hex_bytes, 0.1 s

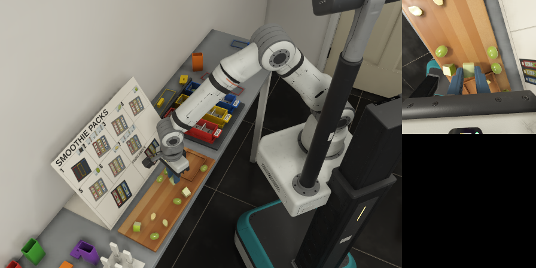R -91 1083 756, -1 100 -1, -67 0 74, 20. Base. Camera 2003, 0 75 66, 100 0 0

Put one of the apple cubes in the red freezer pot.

7598AD7A8801801938D3B800800800
